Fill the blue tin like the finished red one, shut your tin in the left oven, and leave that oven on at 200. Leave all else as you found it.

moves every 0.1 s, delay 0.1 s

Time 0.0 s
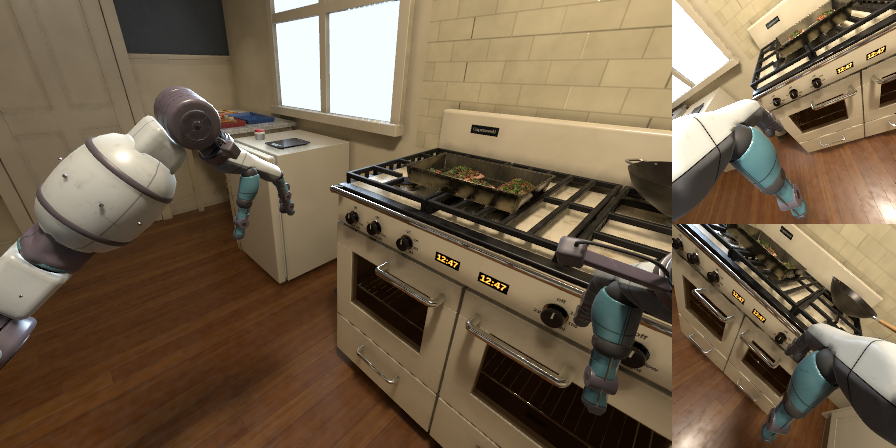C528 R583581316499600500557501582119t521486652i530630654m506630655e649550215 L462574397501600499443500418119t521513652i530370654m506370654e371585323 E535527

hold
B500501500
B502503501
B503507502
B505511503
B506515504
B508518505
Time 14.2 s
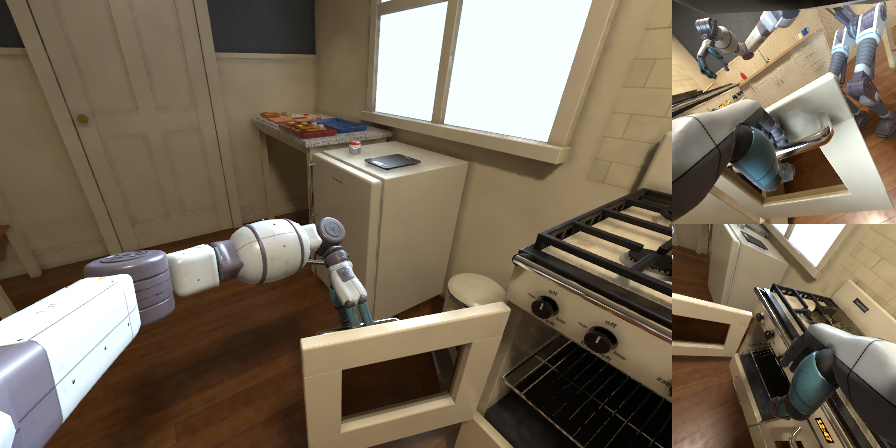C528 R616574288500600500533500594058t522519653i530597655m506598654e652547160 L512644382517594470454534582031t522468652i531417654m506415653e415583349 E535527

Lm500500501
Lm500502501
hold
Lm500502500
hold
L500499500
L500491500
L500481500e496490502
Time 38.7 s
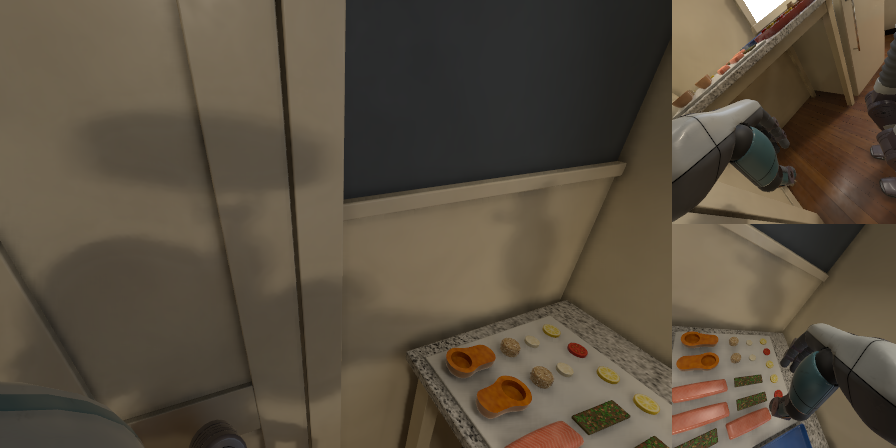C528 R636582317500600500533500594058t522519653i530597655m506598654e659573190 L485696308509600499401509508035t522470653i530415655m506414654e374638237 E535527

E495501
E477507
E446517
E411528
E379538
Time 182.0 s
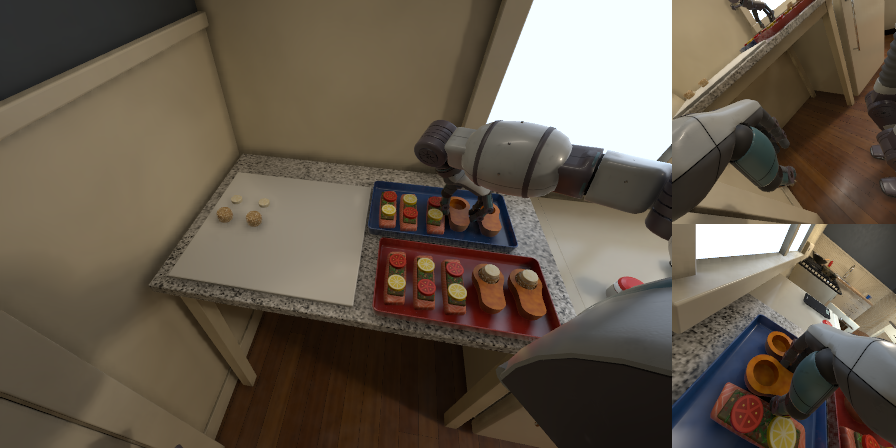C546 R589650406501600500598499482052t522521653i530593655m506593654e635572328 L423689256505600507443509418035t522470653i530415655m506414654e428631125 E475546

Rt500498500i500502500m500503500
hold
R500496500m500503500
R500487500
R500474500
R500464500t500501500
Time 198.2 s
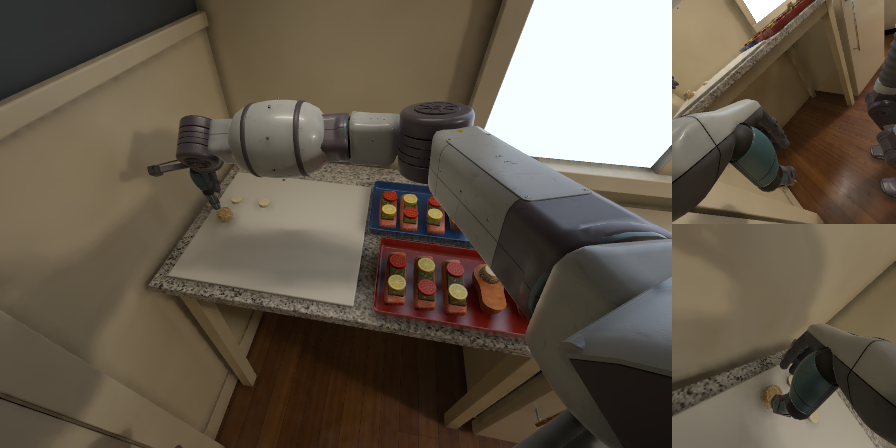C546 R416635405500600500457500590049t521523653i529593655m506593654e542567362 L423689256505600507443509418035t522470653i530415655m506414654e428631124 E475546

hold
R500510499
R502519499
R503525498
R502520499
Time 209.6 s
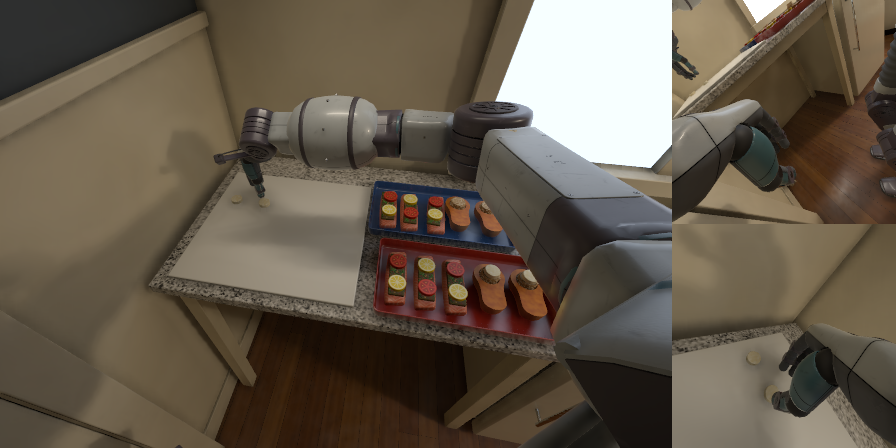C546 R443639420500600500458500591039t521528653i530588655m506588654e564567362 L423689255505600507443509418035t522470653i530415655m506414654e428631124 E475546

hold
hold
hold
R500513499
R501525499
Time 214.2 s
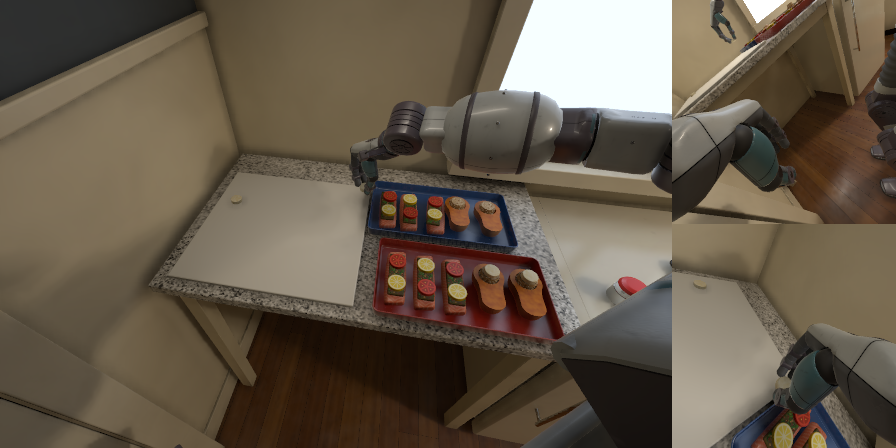C546 R523633415499600500457499590023t522534653i530575655m506580655e633555334 L423689256505600507443509418035t522470653i530415655m506414654e428631124 E475546

R566497496
R566499496
R566499496
R566499496
R566499495
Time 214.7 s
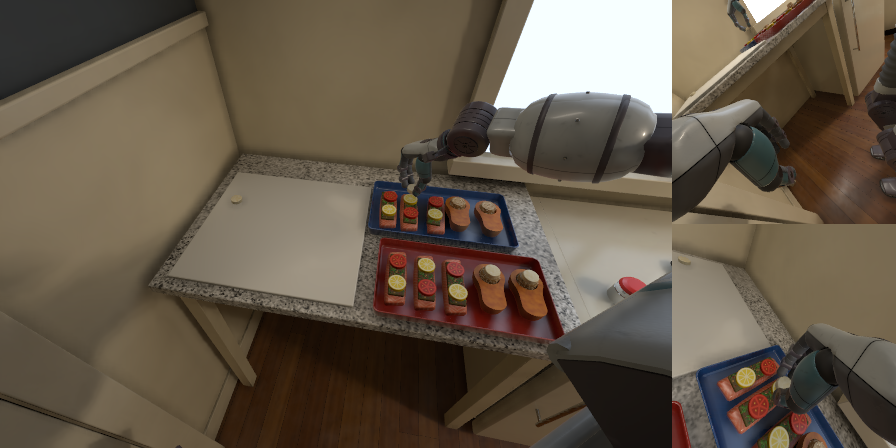C546 R556632413499600500457500590023t522534653i530575655m506580655e650549315 L423689255505600507443509418035t522470653i530415655m506414654e428631124 E475546

R566499496
R566499496m500497499
R565499496499500499500
R562499496
R557500496e511493475
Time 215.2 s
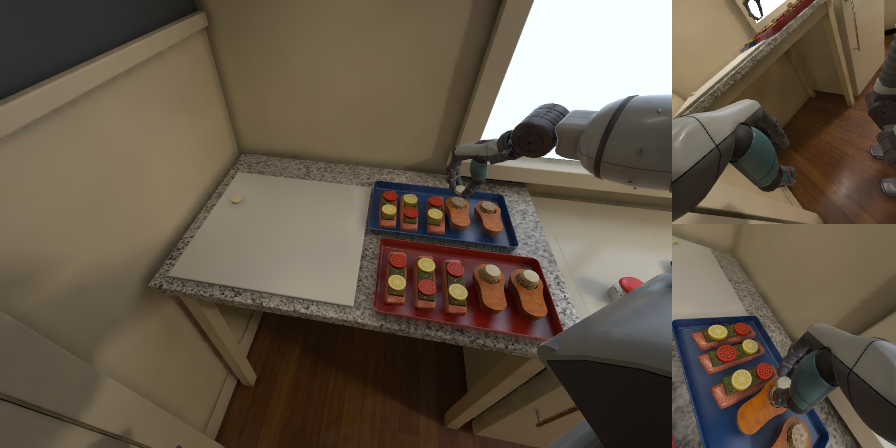C546 R589631411500600500457500590023t522534653i530575655m505580655e661542297 L423689255505600507443509418035t522470653i530415655m506414654e428631124 E475546

R546500497e508497481
R534499498
R517499499
R507501499
hold
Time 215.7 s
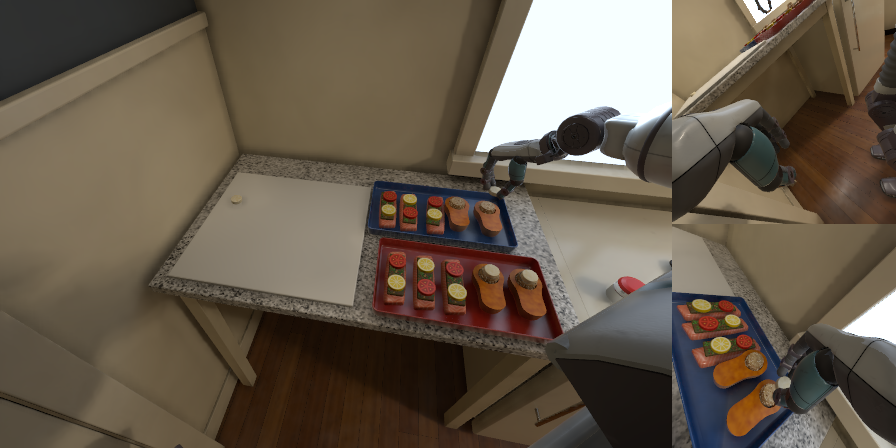C546 R609631411500600500457500590023t522534653i530575655m505580655e664540289 L423689256505600507443509418035t522470653i530415655m506414654e428631125 E475546

hold
hold
R498510499
R497520498
R497524498
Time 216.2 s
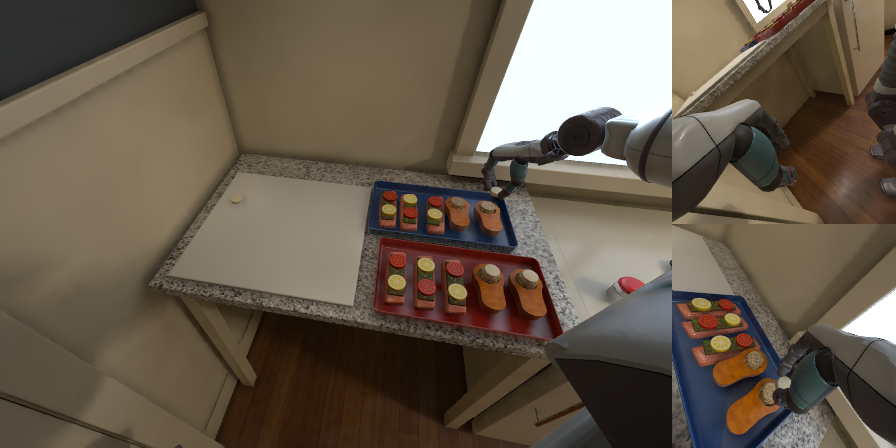C546 R609632410500600500457500591023t522534653i530575655m505580655e665541289 L423689256505600507443509418035t522470653i530415655m506414654e428631125 E475546

R499519500t500503500
R500515500t500501500i500499500m500499500
R500513499t500499500i500501500m500501500
R500508499
Rt500499500i500502500m500501500
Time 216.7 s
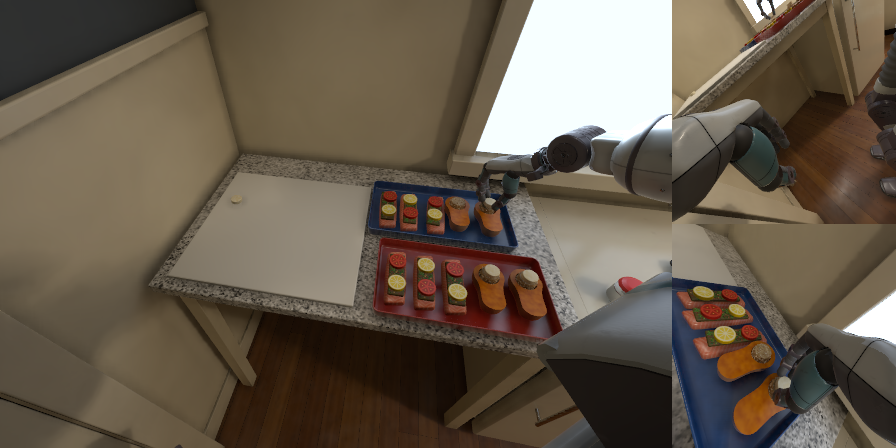C547 R608642410500600500457500591025t521533653i530575655m505580655e663542292 L423689256505600507443509418035t522470653i530415655m506414654e428631125 E475546

Rm500502500
Rt500497500i500503500m500503500
Rt500496500i500507500m500505500
Rt500497500i500508500
Rt500501500i500504500m500500499
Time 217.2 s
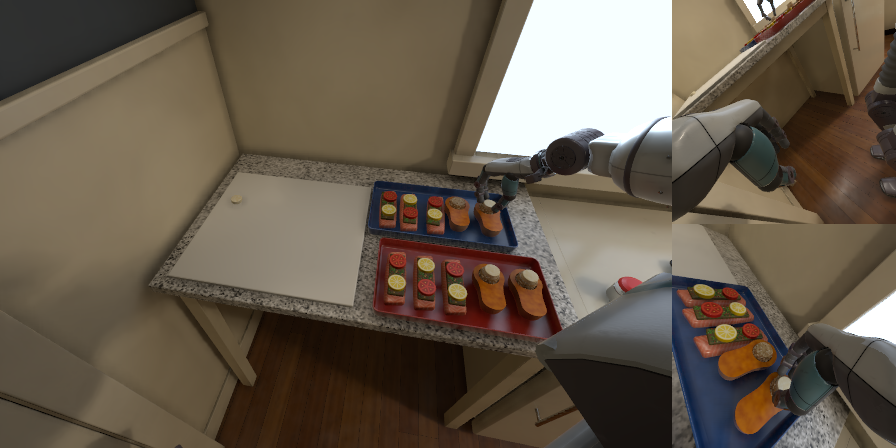C546 R608643410500600500458500591032t521530653i530580655m505584655e663542292 L423689256505600507443509418035t522470653i530415655m506414654e428631125 E475546

Rt500499500i500505500m500502500
hold
Rt500499500
hold
hold
R500497500
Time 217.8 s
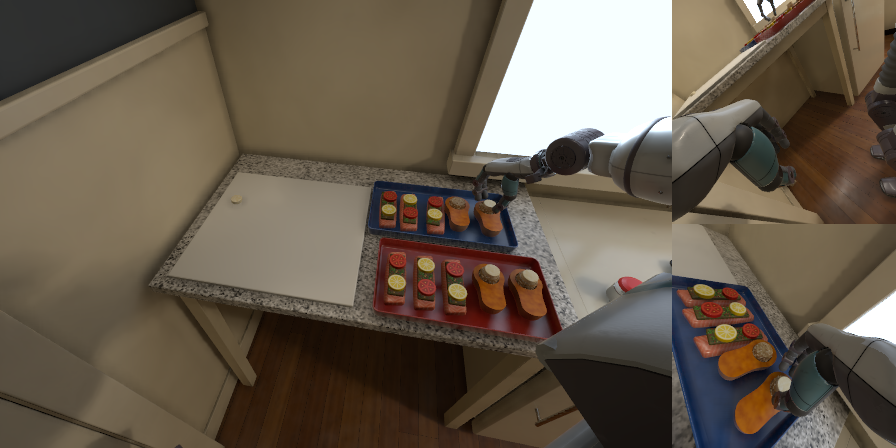C546 R608643410500600500458500591039t521528653i530588655m505587655e663542292 L423689256505600507443509418035t522470653i530415655m506414654e428631125 E475546

R500489500
R496481501
R483479501
R466484503
R450492505
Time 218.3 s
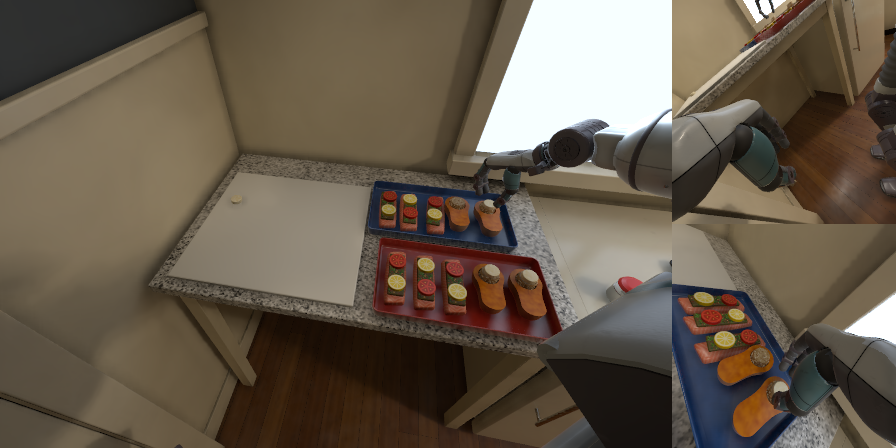C546 R606637410500600500458500591039t521528653i530588655m505587655e664541291 L423689256505600507443509418035t522470653i530415655m506414654e428631125 E475546

R440498506
R435502506
R432502506
R432502506501500500500
R431501506
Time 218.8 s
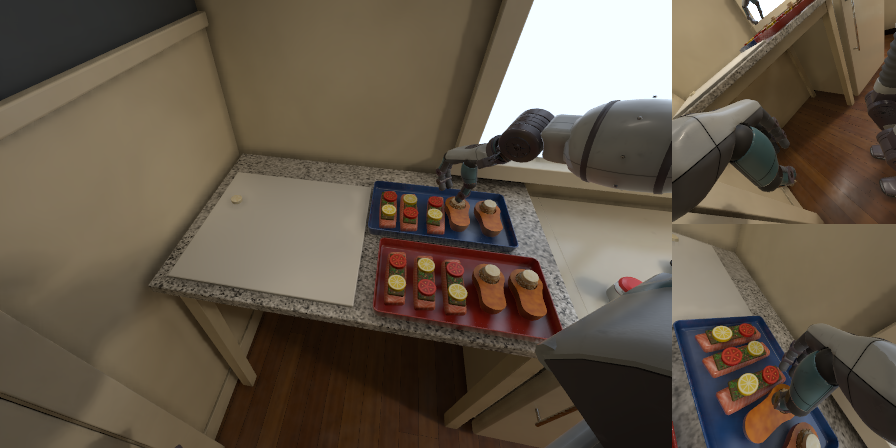C547 R577635412500600499458501591039t521528653i530588655m505587655e658545304 L423689256505600507443509418035t522470653i530415655m506414654e428631124 E475546

R432501506e473512539
R431501506e470511540
R431501506e468510540
R431503505
R431502506
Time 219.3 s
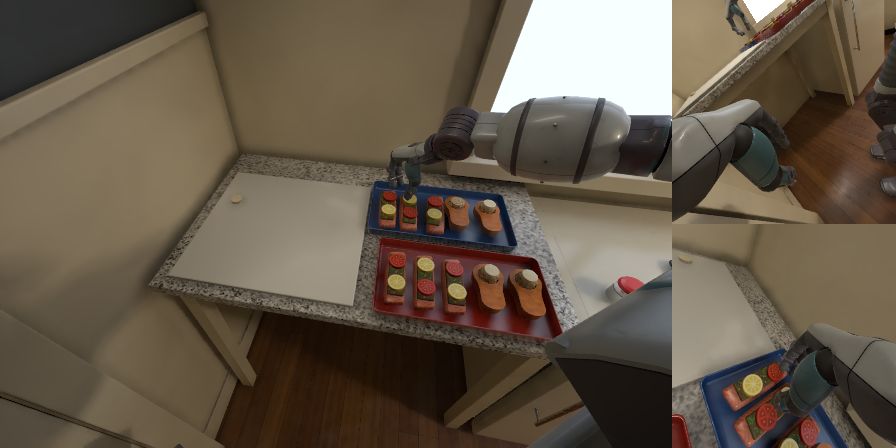C546 R543636415500600500458500591039t521528653i530588655m505587655e643552323 L423689256505600507443508418035t522470653i530415655m506414654e428631125 E475546

R432500507
R432502506e455512536
R431503505500500501500e453511535
R431501506e450510533
R432503505e448512531
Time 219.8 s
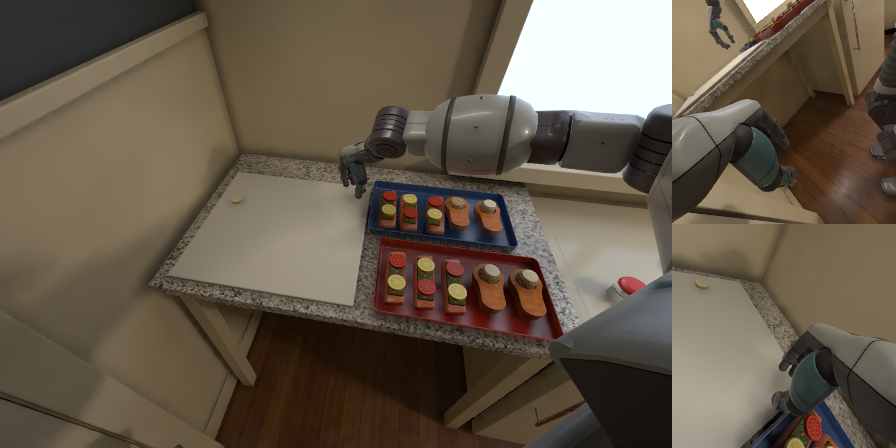C546 R509636418500600500458500591039t521528653i530588655m505587655e622558342 L423689256505600507443509418035t522470653i530415655m506414654e428631125 E475546

R431500506e446510528
R432501505e443509526
R432503505e441509523
R432501506e440508520
R432502506e438508517
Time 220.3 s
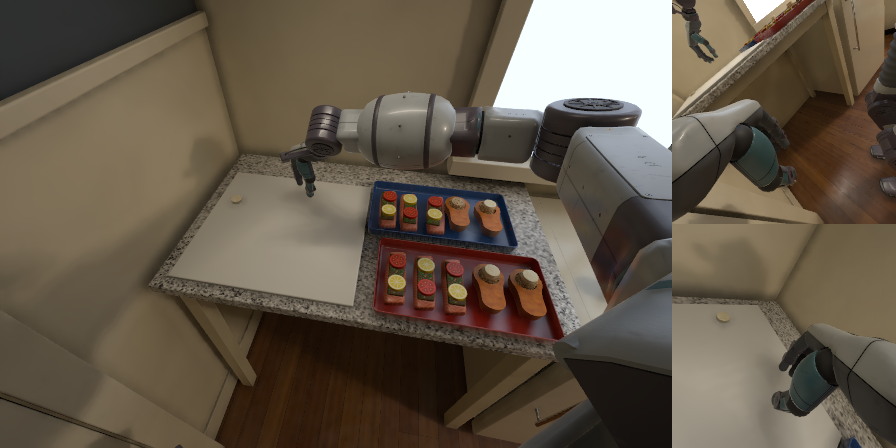C547 R475638420500600499458501591039t521528653i530588655m505587655e594563356 L423689256505600507443508418035t522470653i530415655m506414654e428631125 E475546

R432502505e437507514
R431502505e435507511
R433501505e435506507
R437501505e438505504
R444500505e444503500
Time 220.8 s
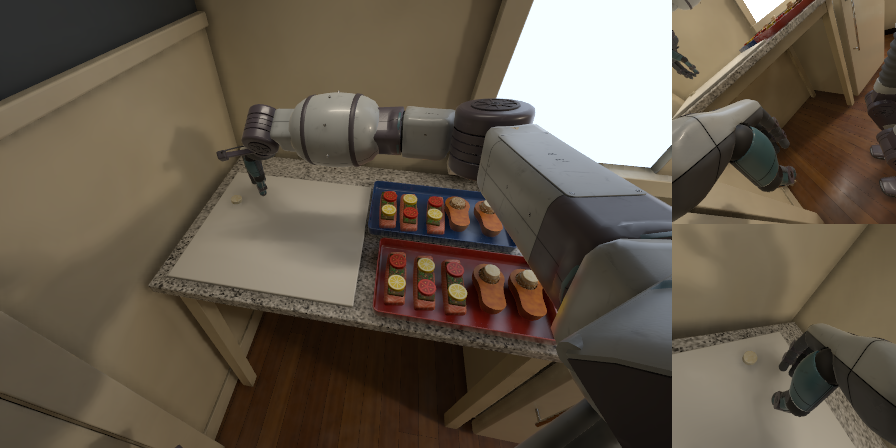C546 R444638422500600499458501591039t521528653i530588655m505588655e561566363 L423689255505600507443508418035t522470653i530415655m506414654e428631124 E475546

R455501504e454502498
R468501503
R485500503
R496501501
hold
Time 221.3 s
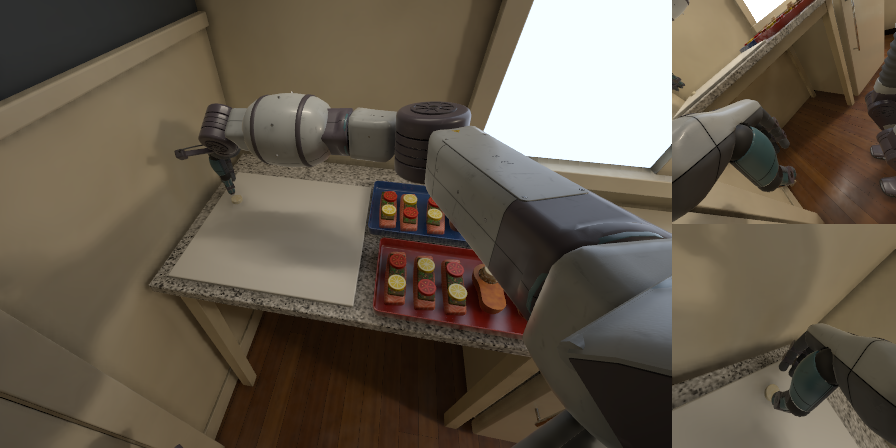C546 R420639424500600499457501591039t521528653i530588655m505588655e541567362 L423689256505600507443509418035t522470653i530415655m506414654e428631125 E475546

hold
R501510500
R501519499
R501525499
R501521500
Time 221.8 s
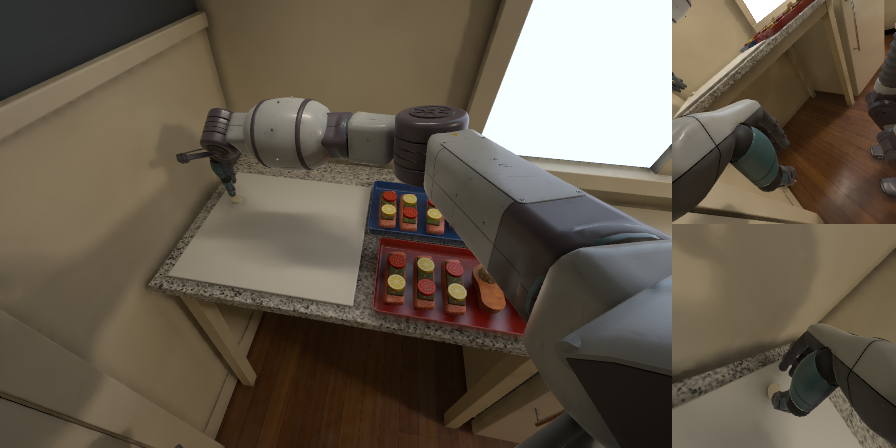C546 R421643424500600500458500591039t521528653i530588655m505588655e540569362 L423689256505600507443509418035t522470653i530415655m506414654e428631125 E475546

R501517500
R501514499
R501511499e499502500
R500511500
R500507501
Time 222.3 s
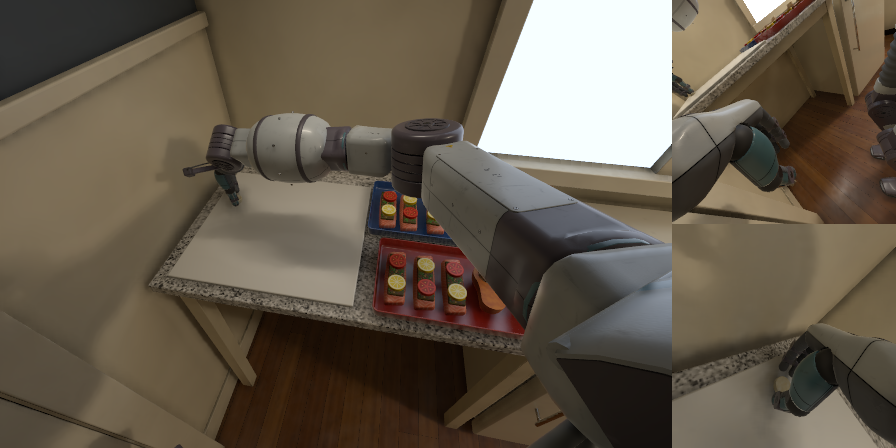C546 R421650424500600500458500591039t521528653i530588655m505588655e540574360 L423689256505600507443509418035t522470653i530415655m506414654e428631125 E475546

hold
hold
Rt500503500i500498500m501497500
Rt500506500i500495500m501494500
Rt500506500i500495500m500494500
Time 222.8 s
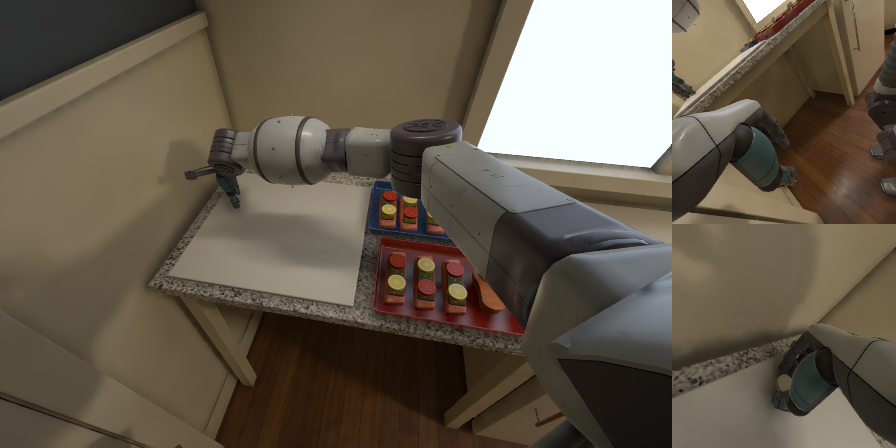C546 R421653424500600500458500591036t521530653i530587655m506586655e539574360 L423689256505600507443509418035t522470653i530415655m506414654e428631125 E475546

Rt500505500i500495500m500494500
Rt500504500i500495500m500494500
Rt500499500i500495500m500499499
Ri500494500
Ri500494500
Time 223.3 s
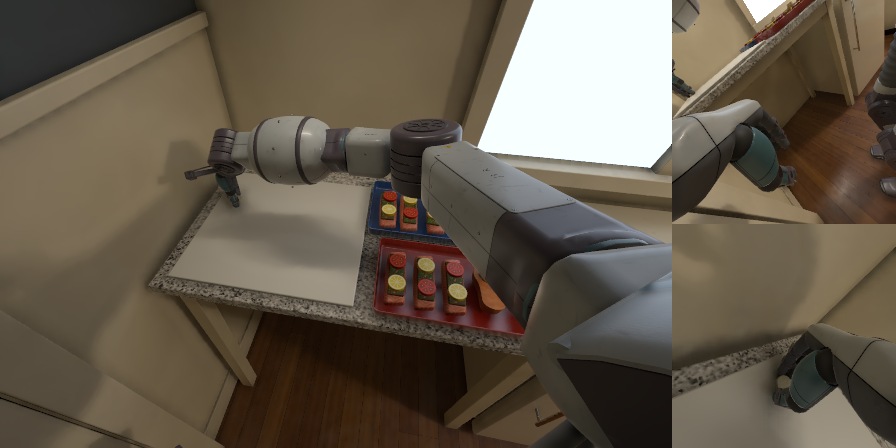C546 R421652424500600500458500591026t521533654i530578655m506581655e539574360 L423689256505600507443509418035t522470653i530415655m506414654e428631124 E475546

Rt500503500i500499500m500499500
Rt500507499i500499499m500498500
hold
Ri500497499m500497499
hold
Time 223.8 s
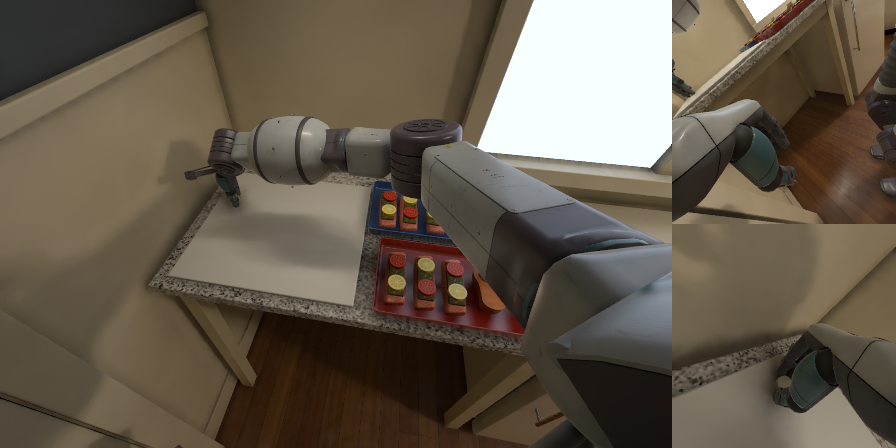C546 R421652424500600500458500591024t521534654i530576655m506581655e539574360 L423689255505600507443509418035t522470653i530415655m506414654e428631124 E475546

hold
R500494500
R500486500
R500475500
R502468500
R511463499e517480506
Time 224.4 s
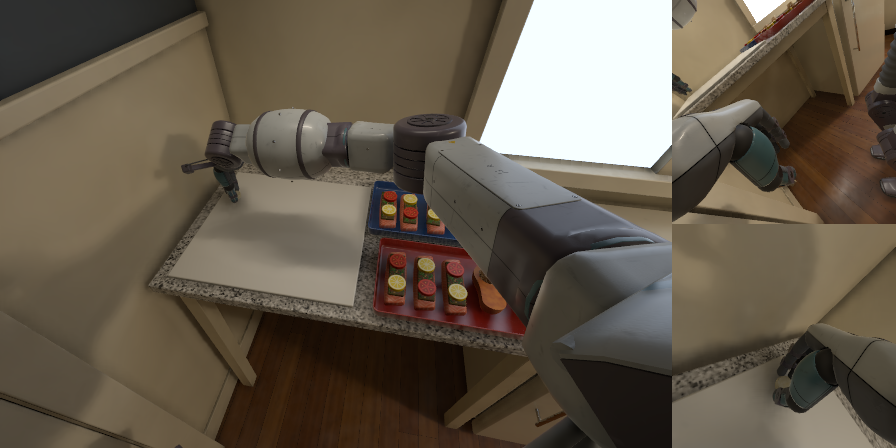C547 R421646423500600500458500591024t521534654i530576655m506580655e540572361 L423689255505600507443509418035t522470653i530415655m506414654e428631124 E475546

R524464498
R541476498
R554489497
R563498497e561495498
R566500497e564493494
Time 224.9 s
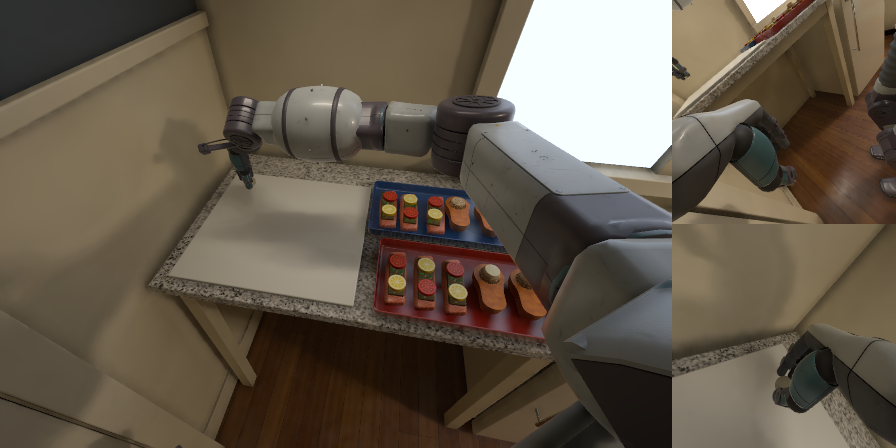C546 R438634422500600500458500591024t521534654i530576655m506580655e557565363 L423689255505600507443509418035t522470653i530415655m506414654e428631124 E475546

R567499497e564493491
R568500495e563495487
R568500495e562494484
R568498496e560492481
R567499496e558492478
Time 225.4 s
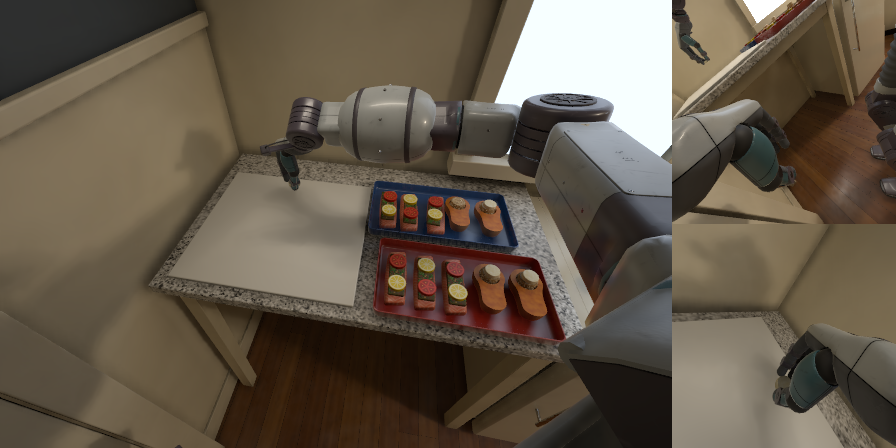C546 R471633421500600501458499591024t521534654i530576655m506580655e588562358 L423689256505600507443509418035t522470653i530415655m506414654e428631124 E475546

R567501496e556492476
R567499496e554491473
R567499496e552490471
R567498496e550490469
R567500496e547490468
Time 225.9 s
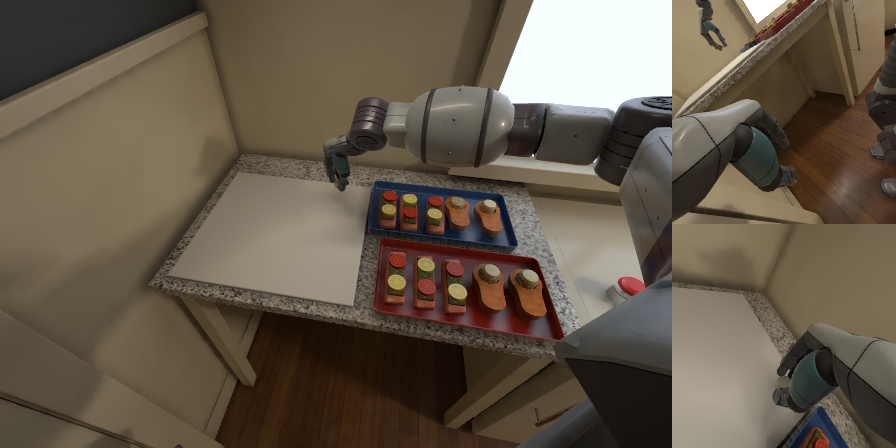C546 R505633419500600501458499591024t521534654i530576655m506580655e616558346 L423689256505600507443509418035t522470653i530415655m506414654e428631125 E475546

R567499496e544489466
R566498496
R567498496
R567501495
R566498496
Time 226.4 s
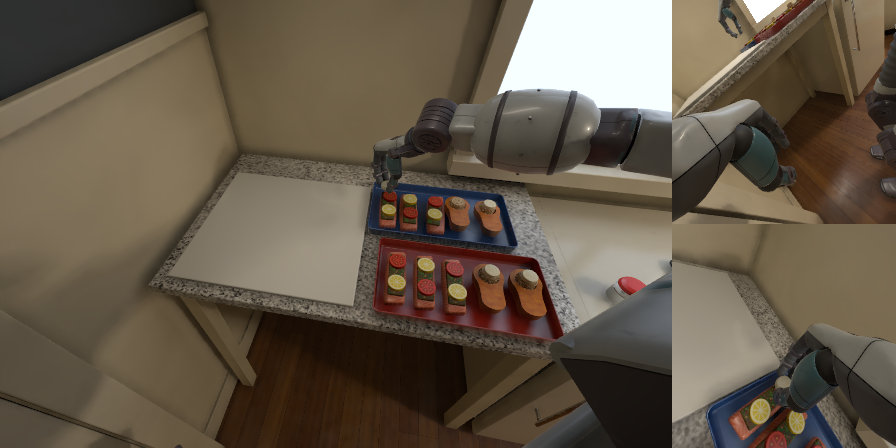C546 R535632418500600500458500591024t521534654i530576655m506580655e639553328 L423689256505600507443509418035t522470653i530415655m506414654e428631125 E475546

R566499496
R567500496
R566499496
R563499496
R557499497
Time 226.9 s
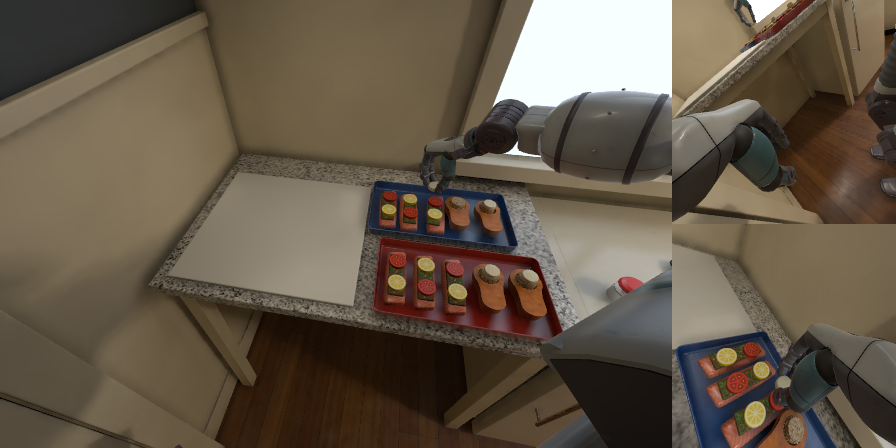C546 R571632416499600500458500591024t521534654i530576655m506580655e654547309 L423689256505600507443509418035t522470653i530415655m506414654e428631125 E475546

R546499497
R534499498
R518500499
R506500500500500499500
hold
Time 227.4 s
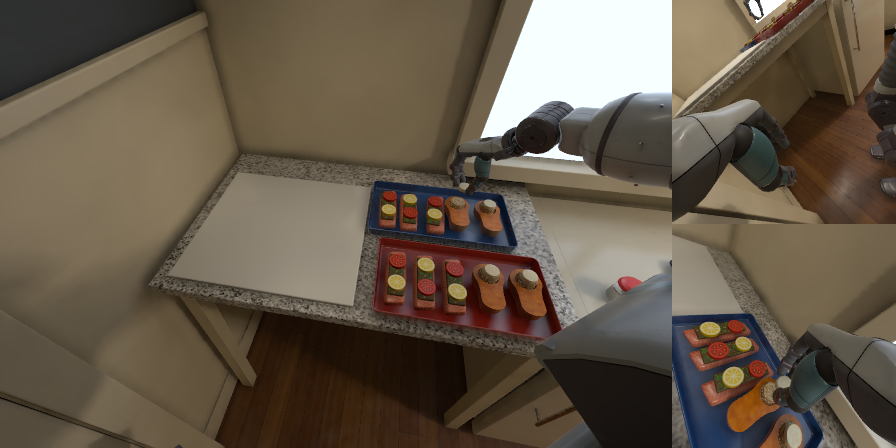C546 R589631415499600500457500591024t521534654i530576655m506580655e660543299 L423689256505600507443509418035t522470653i530415655m506414654e428631125 E475546

hold
hold
R499511499
R499521499
R498524499
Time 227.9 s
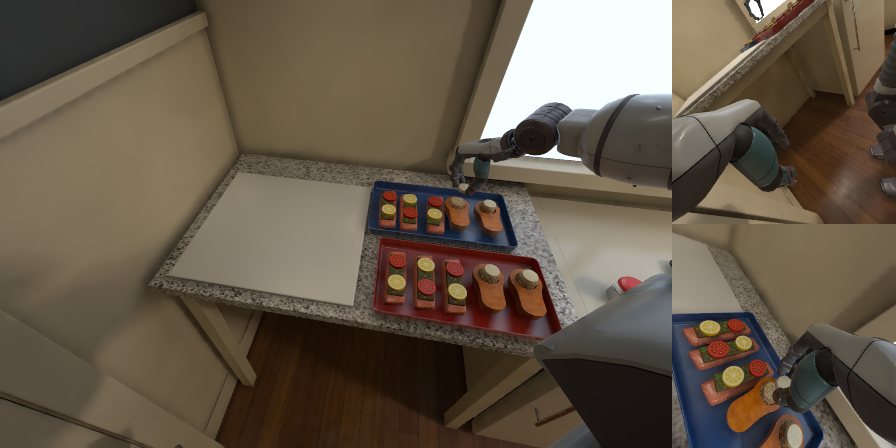C546 R589632415500600500458500591024t521534654i530576655m506580655e660543300 L423689256505600507443509418035t522470653i530415655m506414654e428631125 E475546

R499518500t501504499i499499500
R499515500t500501500i500499500m500499500
R500513499t500499500i501500500m500501500
R499508499i500501500
Rt500499500m500501500
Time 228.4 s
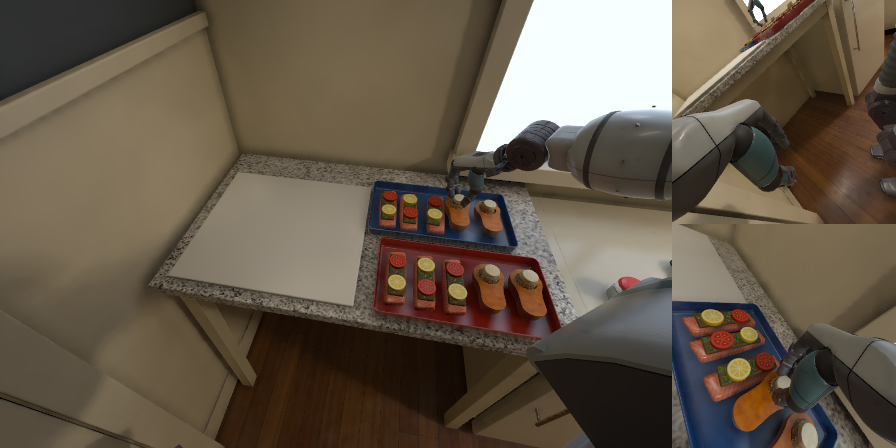C546 R588642414500600500458500591026t522533654i531577655m505581655e659545302 L423689256505600507443509418035t522470653i530415655m506414654e428631125 E475546

Rt500499500i500502500m500501500
Rt500497500i500503500m500503500
Rt500496500i500507500m500505500
Rt500498500i500507500m500504500
Rt500502500i500503500m500499500 L500500498
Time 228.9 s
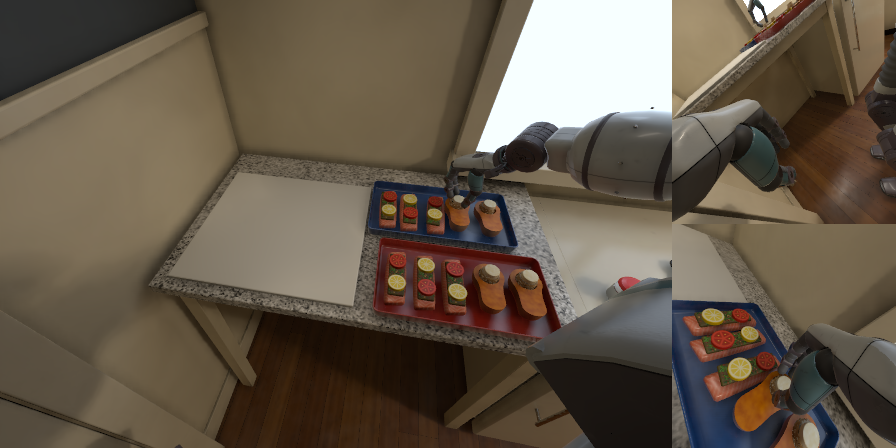C546 R588643414500600500458500591034t521529654i530582655m505585655e658545302 L423689256505600507443509418035t522470653i530415655m506414654e428631125 E475546

Rt500499500i500503500m500501500 L499500491
R500498500i500503500m500502500 L497500483
R500491500 L497500479
R500482500 L497500479
R500475500 L497500480
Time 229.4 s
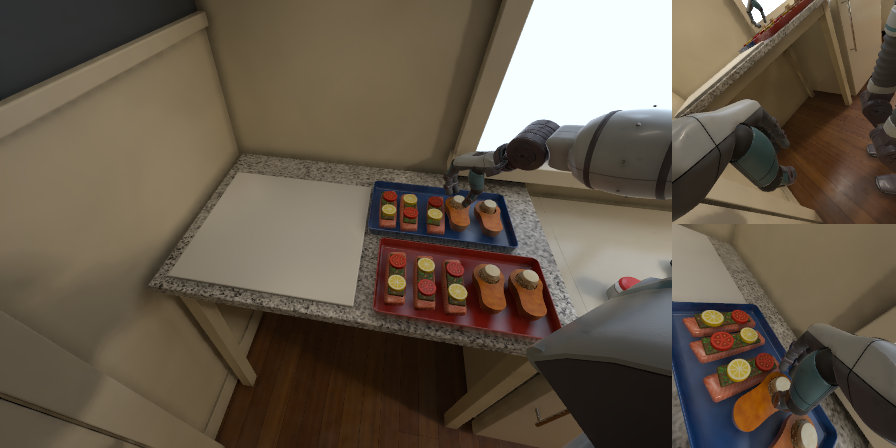C547 R588640414500600500458500591038t521529654i530587655m505588655e659545302 L422689249505600507443509418035t522470653i530415655m506414654e429627120 E475546

R500472500 L497500483
R500473500
R500479500 L500500497
R500489500
hold
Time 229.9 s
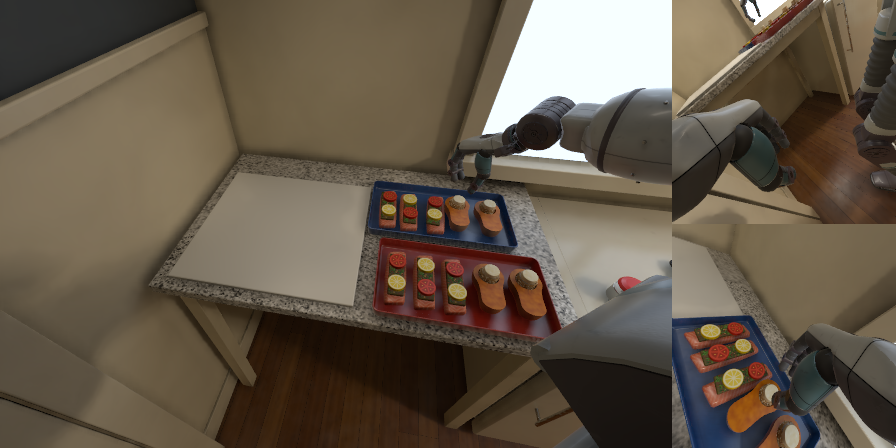C546 R588628414500600500458500591039t521528654i530588655m505588655e660543299 L421689244505600507443509418035t522470653i530415655m506414654e430622115 E475546

hold
R500500501
hold
B500498497
B499494491
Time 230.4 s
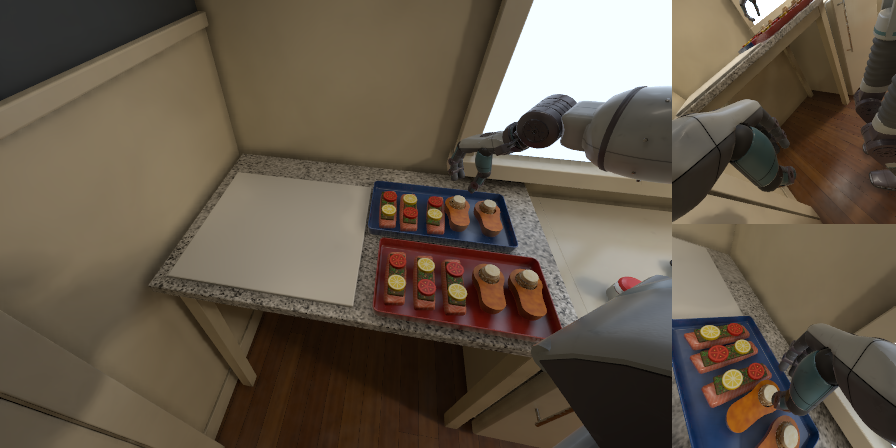C546 R588628414500600500458500591039t521528654i530588655m505588655e660543299 L421689244505600507443509418035t522470653i530415655m506414654e430622114 E475546

L500500500 B498489481
B497483472
B496478463
B494473456
B493469449
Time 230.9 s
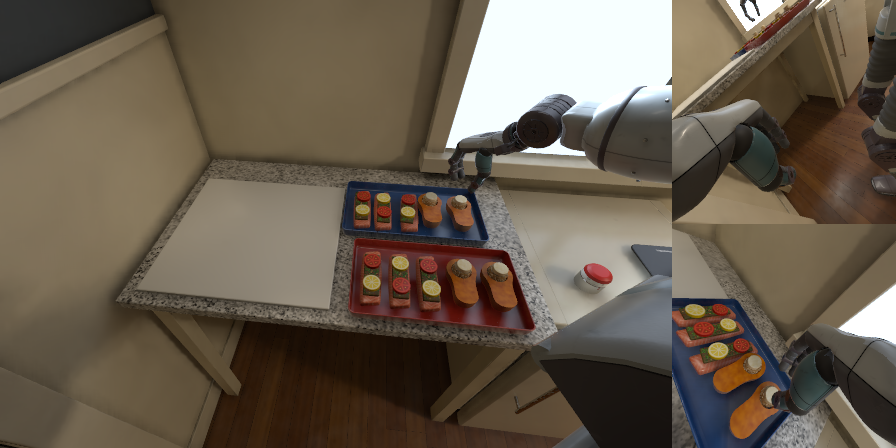C546 R588628414500600500458500591039t521528654i530588655m505588655e658543301 L421689244505600507443509418035t522470653i530415655m506414654e431622113 E475546

B493465443
R501500499 B492463439
B491462436
B491461435
B491461434
